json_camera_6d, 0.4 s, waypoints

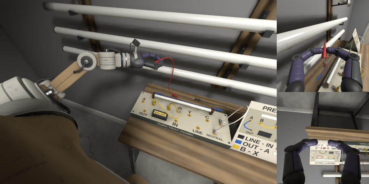R 472 383 248, 21 13 97, -95 -22 23, 25, tips 0 -21 130, 0 21 131. L 103 -145 537, 97 -8 24, 23 68 -70, 7, tips 0 16 130, 0 -7 129. Base. Head 44 44. Camera 1300, 0 -71 -70
{"right": {"position": [0.472, 0.383, 0.248], "rotation": [-0.245, 0.967, -0.072, -0.947, -0.223, 0.230], "gripper": 0.025, "thumb": [0.000, -0.021, 0.130], "index": [0.000, 0.021, 0.131]}, "left": {"position": [0.103, -0.145, 0.537], "rotation": [0.106, -0.729, -0.677, 0.227, 0.680, -0.697], "gripper": 0.007, "thumb": [0.000, 0.016, 0.130], "index": [0.000, -0.007, 0.129]}, "base": [0.000, 0.000, 0.000], "head": [0.761, 0.773]}

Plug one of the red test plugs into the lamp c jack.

{"right": {"position": [0.471, 0.382, 0.246], "rotation": [-0.245, 0.967, -0.072, -0.947, -0.223, 0.231], "gripper": 0.024, "thumb": [0.000, -0.021, 0.130], "index": [0.000, 0.020, 0.131]}, "left": {"position": [0.103, -0.147, 0.535], "rotation": [0.105, -0.729, -0.676, 0.227, 0.680, -0.697], "gripper": 0.000, "thumb": [0.000, 0.008, 0.124], "index": [0.000, 0.002, 0.124]}, "base": [0.000, 0.000, 0.000], "head": [0.758, 0.773]}
